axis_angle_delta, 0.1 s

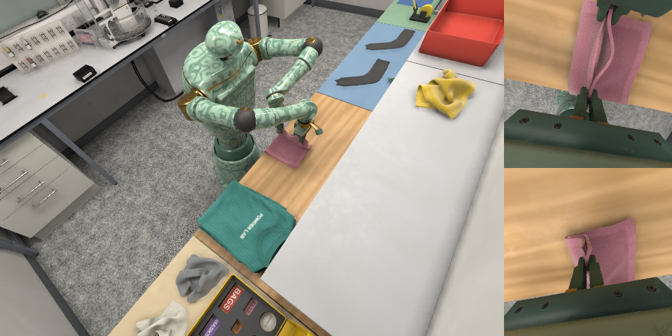R 515 14 88, -6 0 -100, 0 -100 0, 7. L 392 14 89, 14 0 -99, 0 -100 0, 6. Base. Camera 890 -708 1054, -42 39 -82, 80 59 -12

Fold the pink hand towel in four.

right position: 0.0 -0.9 -0.3; rotation: 1.00 0.03 0.00 1.5; gripper: 0.5
left position: 0.0 -0.9 -0.3; rotation: 1.00 0.03 0.00 1.5; gripper: 0.0
base: 0.0 0.0 0.0
